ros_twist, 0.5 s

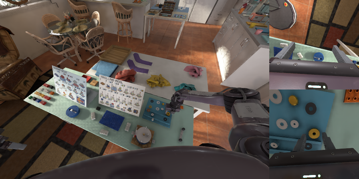R 436 -369 43, 0 0 -100, -29 -96 0, 47. L 277 533 356, 0 0 -100, 34 94 0, 110. Base. Camera 128 -10 850, 60 -9 -79, -15 -99 0

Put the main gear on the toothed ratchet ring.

right_twist: {linear: {x: 0.001, y: 0.000, z: -0.042}, angular: {x: 0.00, y: 0.00, z: -0.01}}
right_gripper: {position: 0.047}
left_twist: {linear: {x: 0.000, y: 0.000, z: 0.000}, angular: {x: 0.00, y: 0.00, z: 0.00}}
left_gripper: {position: 0.110}
cmd_vel: {linear: {x: 0.000, y: 0.000}, angular: {z: 0.000}}
